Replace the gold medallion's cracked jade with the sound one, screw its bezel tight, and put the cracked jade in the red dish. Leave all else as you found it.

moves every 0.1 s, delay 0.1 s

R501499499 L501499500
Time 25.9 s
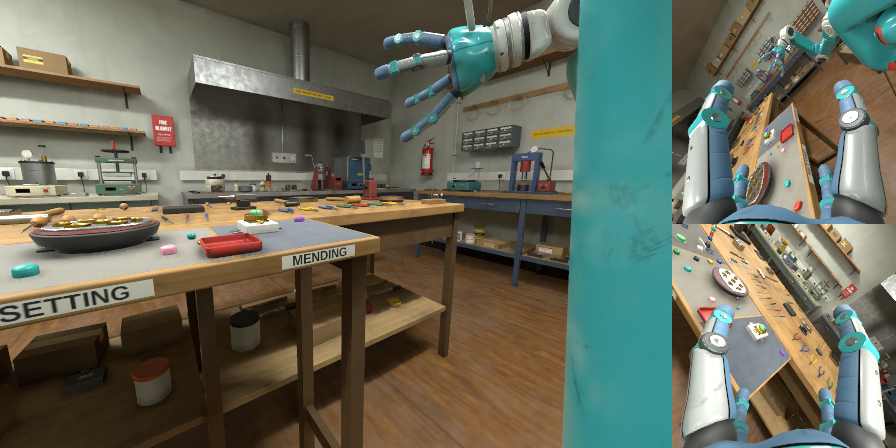C509 R525466361416523550551500586126t500427623i572500623m500572623r428500623e604518326 L411474266580507560560505420126t500573623i573500623m500427623r427500623e390518185 E451509

E510504
R500499500 E534516
L500499499 E568531
E599545
E618554
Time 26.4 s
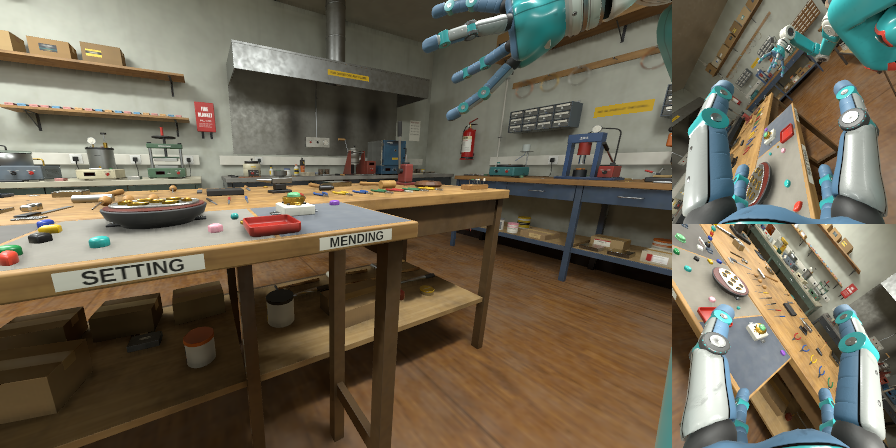C514 R547465354426523563565500576126t500427623i572500623m500572623r428500623e619516306 L419473281589507545545505411126t500573623i573500623m500427623r427500623e384516205 E461514

E621555
E608549
E578535
hold
hold
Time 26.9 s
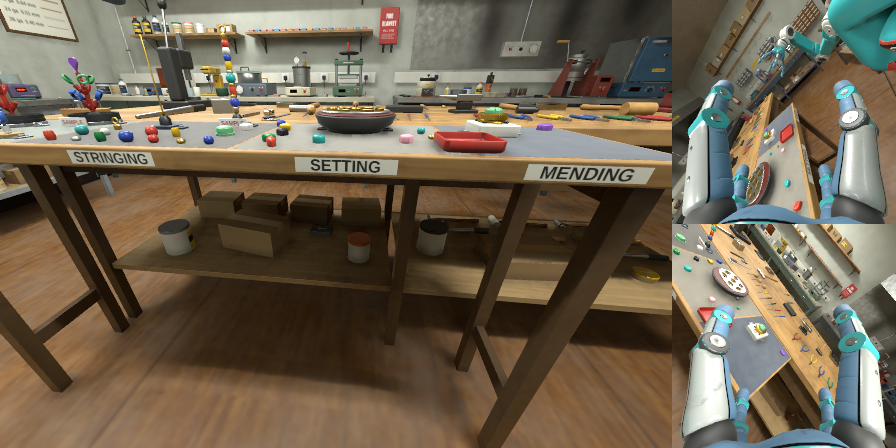C528 R607459309471523593596500530126t500427623i572500623m500572623r428500623e642511231 L459467316599507491490505401126t500573623i573500623m500427623r427500623e389511270 E493529

hold
hold
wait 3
R500497499 L500497499
R500494499e500496499 L500493499e501495500
R500488498e500490498 L500488499e502490499
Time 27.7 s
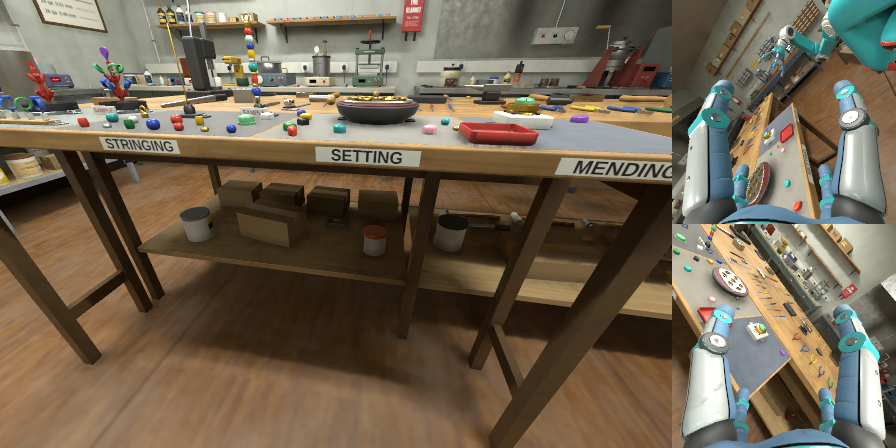C529 R610459305475523594597500526126t500427623i572500623m500572623r428500623e642510225 L463466318599507487486505401126t500573623i573500623m500427623r427500623e391510274 E495530

R500483498e500485497 L500483498e502484499
R500479499e500480498 L500479499e502480499
R500474499e501476499 L500474499e502476500
R500471499e503472500 L500471499e502474501
R500474499e502476499 L500474499e501476500
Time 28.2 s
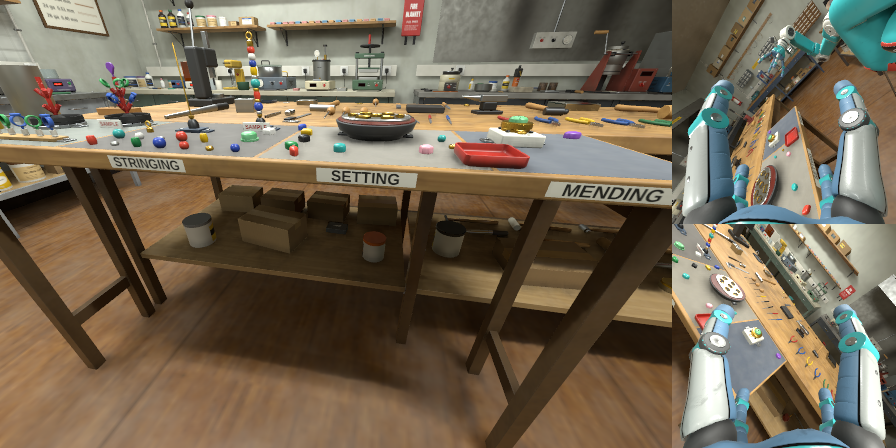C529 R610458305475523594597500526126t500427623i572500623m500572623r428500623e642509225 L462466318599507487486505401126t500573623i573500623m500427623r427500623e392510274 E495530

R500478500e500480498 L500478500e501478499
R500479500e499481498 L501479500e502480498
R500478499e499480498 L501478499e502479499
R500478499e500480498 L500478499e501479498
R500478499e500480499 L500478499e500479499
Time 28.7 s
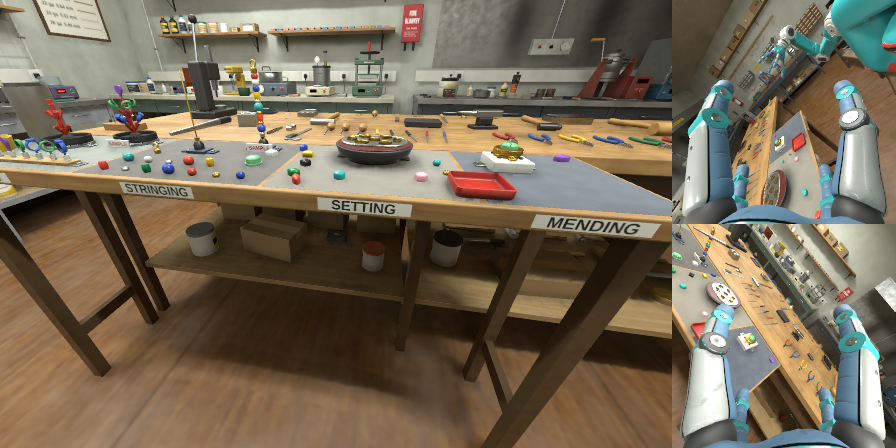C529 R610458305475523594597500526126t500427623i572500623m500572623r428500623e643509225 L463465318599507487486505401126t500573623i573500623m500427623r427500623e393510274 E495530

R500477500e500479500 L500478499e500479499
R500477500e500479499 L500478500e501479499
R500478499e499480498 L500478500e501479499
R500478499e500480499 L500477499e501478499
R500478499e500479499 L500477499e500478499
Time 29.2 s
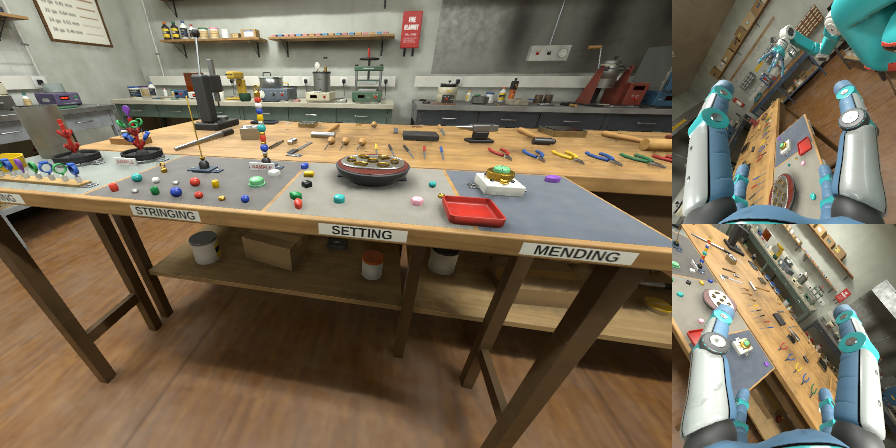C529 R610458306475523594597500526126t500427623i572500623m500572623r428500623e643509225 L463466318599507487486505401126t500573623i573500623m500427623r427500623e393510274 E495530

R500478500e500480499 L500479500e500479499
R500478500e500480499 L500479500e501480499
R500478499e500480500 L500478499e501480500
R500480499e499482499 L500479499e500481499
R500483499e498485498 L500483499e500483498
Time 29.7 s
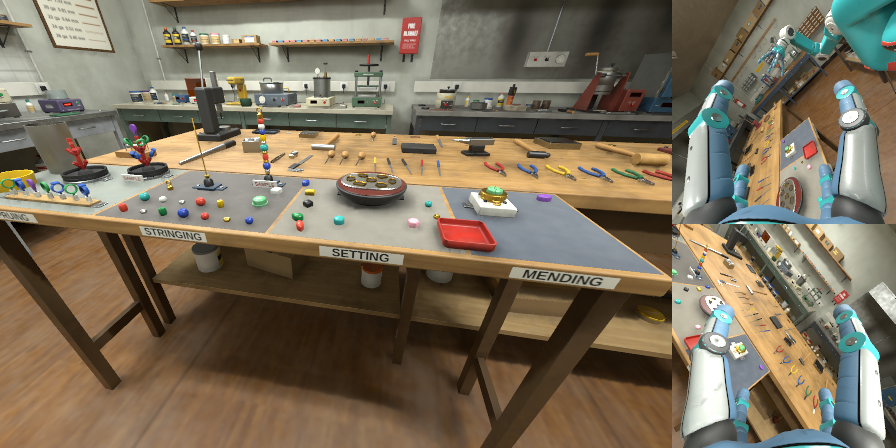C529 R610458306475523594597500526126t500427623i572500623m500572623r428500623e643509224 L463466318599507487486505401126t500573623i573500623m500427623r427500623e394510274 E495530

R500489499e497490497 L500490500e501488497
R500495500 L500495500
R500498500 L500498499
hold
hold
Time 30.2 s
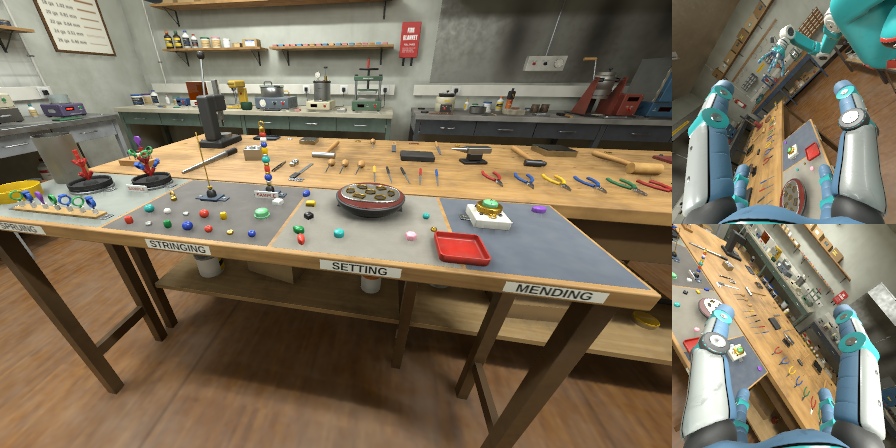C529 R610461306475523594597500526126t500427623i572500623m500572623r428500623e642511224 L463468318599507487487505401126t500573623i573500623m500427623r427500623e394511273 E495530

hold
hold
B500500494
B500500484
B500500470
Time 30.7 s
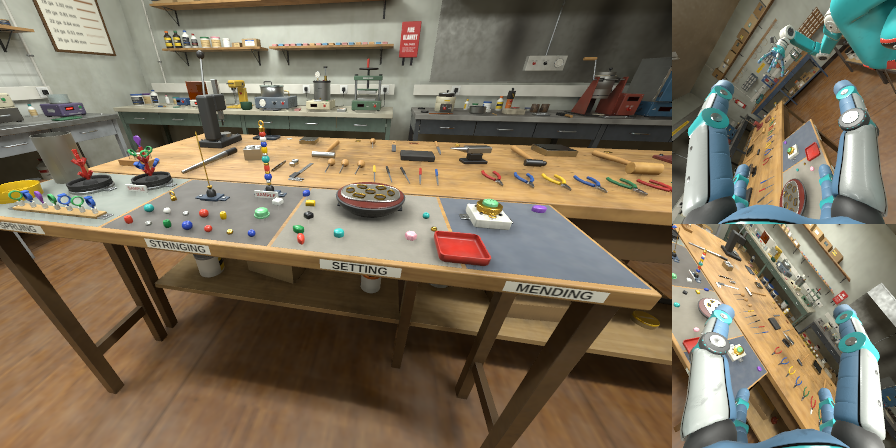C529 R610460306475523594597500526126t500427623i572500623m500572623r428500623e642511224 L462468318599507487487505401126t500573623i573500623m500427623r427500623e394511273 E495530

R501498497 L501498498 B500499457
B500498447
R501499500 L501499501 B500497438
L501499501 B501496431
B501494427
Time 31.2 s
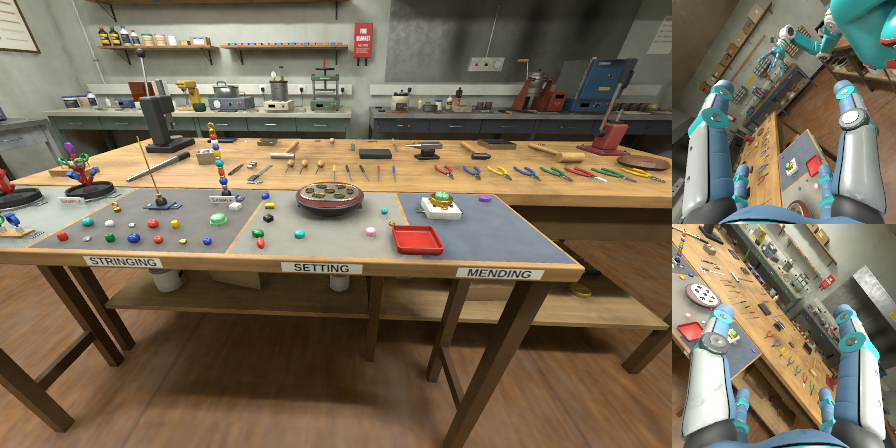C529 R610460306475523594597500526126t500427623i572500623m500572623r428500623e642511224 L463468318599507487487505401126t500573623i573500623m500427623r427500623e394511273 E495530

B500492426
R500499500 B500490425
R500499499 B500488427
B500485433
B500483441
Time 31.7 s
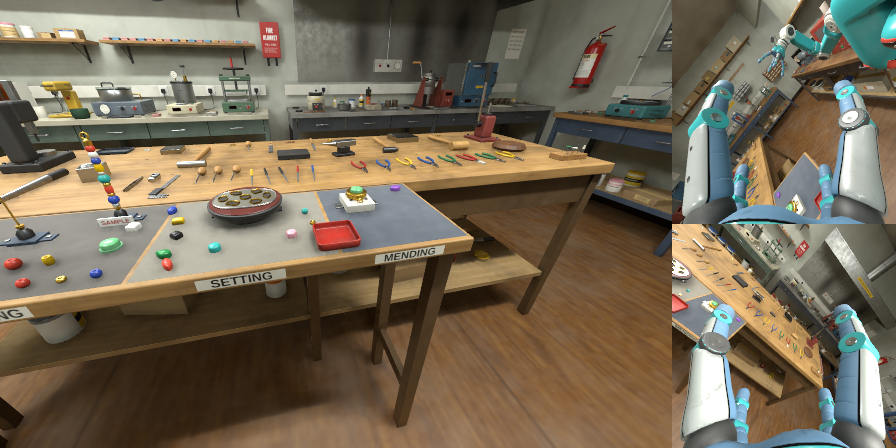C529 R610460305475523594597500526126t500427623i572500623m500572623r428500623e642511224 L463468318599507487486505401126t500573623i573500623m500427623r427500623e394511273 E495530

B500482448
B500480457
B501479465
R500499501 B502478476
B504477488
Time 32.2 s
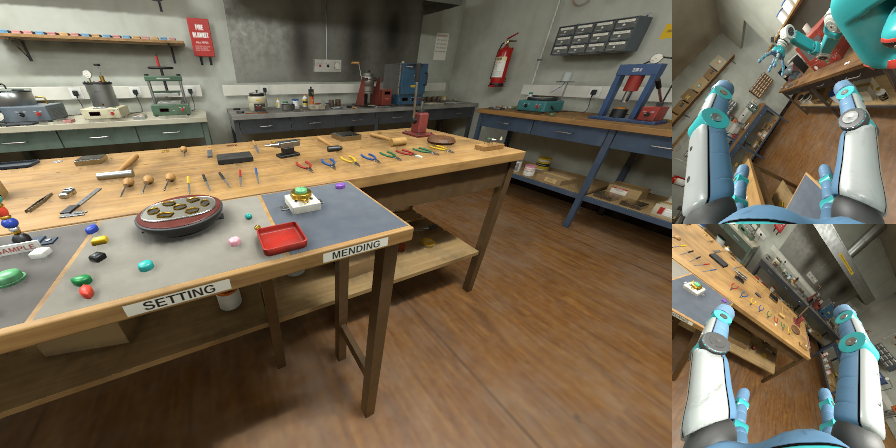C529 R610460305475523594597500526126t500427623i572500623m500572623r428500623e642511224 L463468318599507487486505401126t500573623i573500623m500427623r427500623e394511273 E495530

B511476497
R499498499 L500498498 B522476507
R500500503 B534477525
L497501506 B544478533
R498499504 B552480538
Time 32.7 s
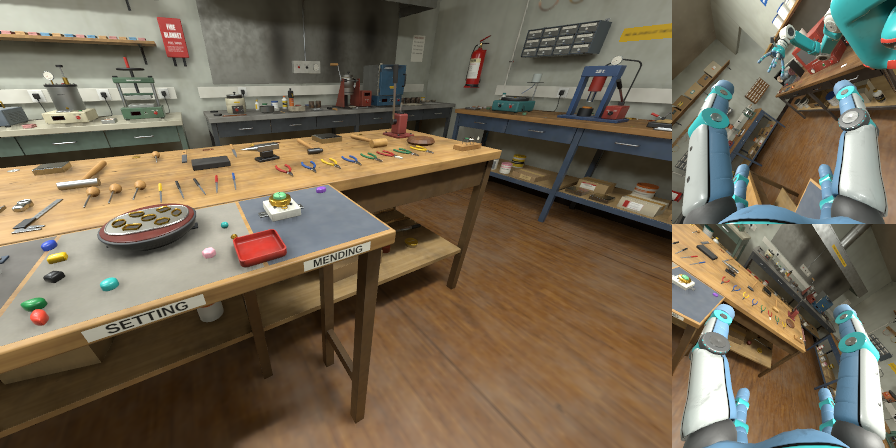C529 R610460306475522594597500526126t500427623i572500623m500572623r428500623e642511225 L463468318599507487487505401126t500573623i573500623m500427623r427500623e394511274 E495530

B559481541
B565483543
B568485545
L499500501 B568487545
B565489544
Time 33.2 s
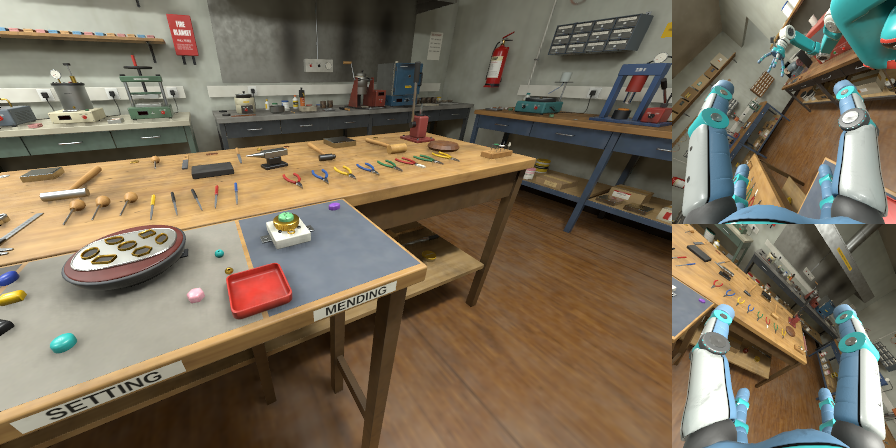C529 R610460306475523594597500526126t500427623i572500623m500572623r428500623e642511224 L462468318599507487487505401126t500573623i573500623m500427623r427500623e394511273 E495530

R500498497 B561490542
B555492540
B545493539
B534494536
B522494532
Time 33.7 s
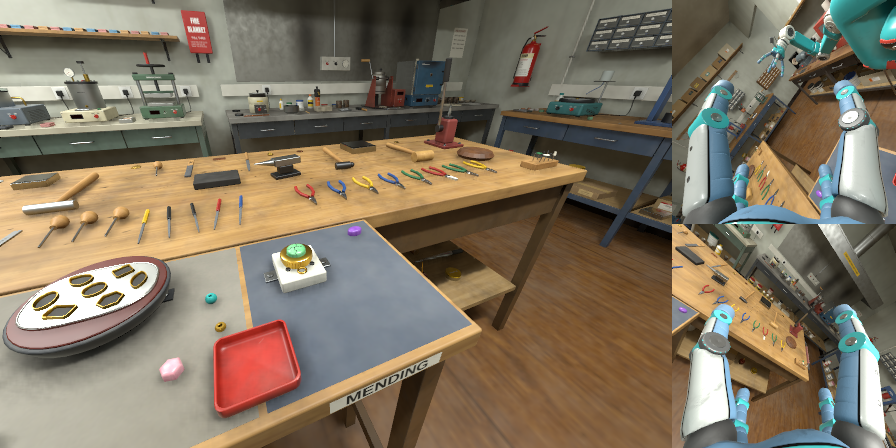C530 R610460306475523594597500526126t500427623i572500623m500572623r428500623e643510223 L462468318599507487487504401126t500573623i573500623m500427623r427500623e394511272 E495530

hold
hold
R501498496
R501499498
hold
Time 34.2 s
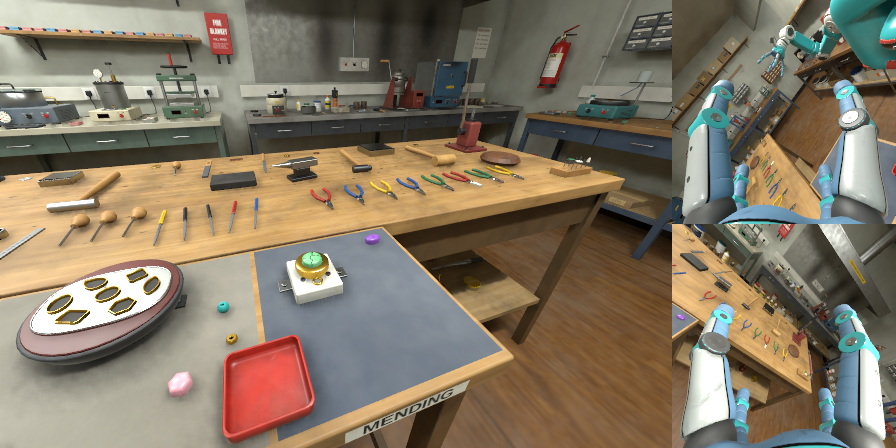C529 R610460306475523594597500526126t500427623i572500623m500572623r428500623e642510224 L462468318599507487487505401126t500573623i573500623m500427623r427500623e394511273 E495530

hold
hold
hold
hold
L500499500
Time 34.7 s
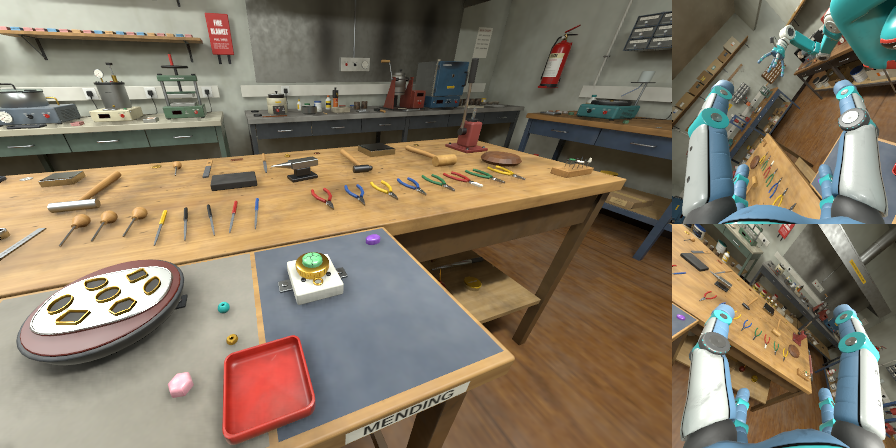C529 R610460306475523594597500526126t500427623i572500623m500572623r428500623e642511224 L462468318599507487487505401126t500573623i573500623m500427623r427500623e394511273 E495530

B500500500 E505501
E525505
E555511
E584516
E599519
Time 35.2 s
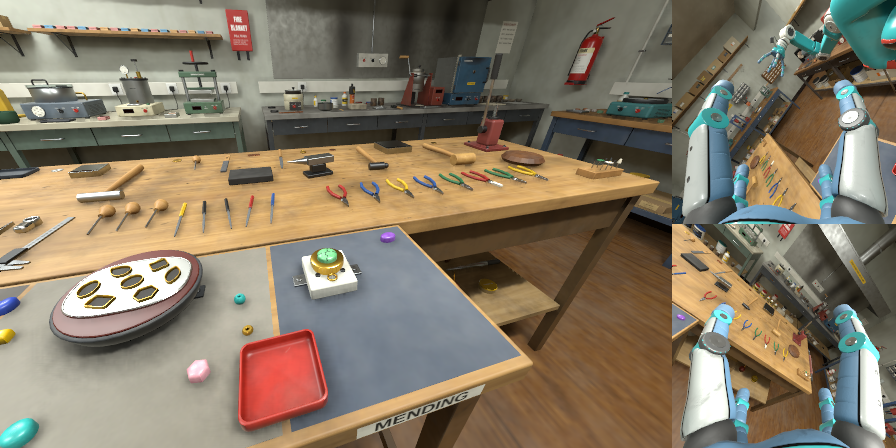C530 R616460296484523596599500517126t500427623i572500623m500572623r428500623e641510211 L471468321597507478478505403126t500573623i573500623m500427623r427500623e398510283 E501531

E593517
E566512
hold
hold
hold
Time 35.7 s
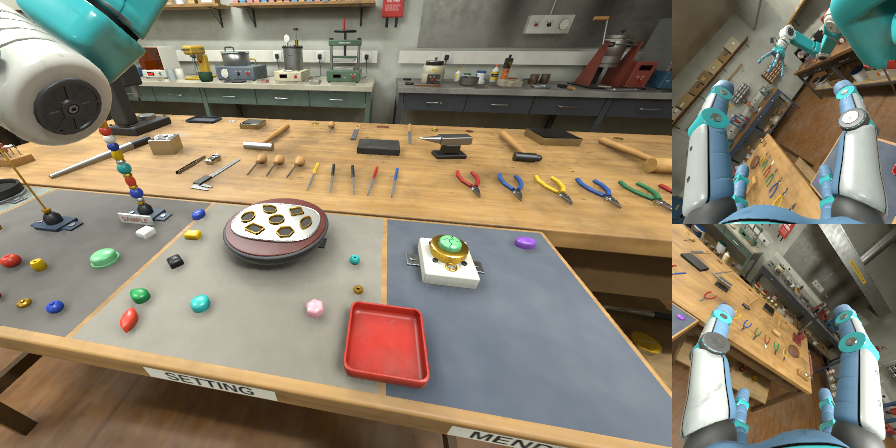C535 R634458242524523594597500475126t500427623i572500623m500572623r428500623e622508155 L511466325580507440440505421126t500573623i573500623m500427623r427500623e429509320 E525535

hold
hold
hold
R498502504498500500500t500502500i499500500m500499500r501500500 L498502500500499503500t500498500i498500500m500502500r502500500
R495505511496500501500t500510500i490500500m500490500r510500500 L495508500501498507500t500490500i490500500m500510500r510500500
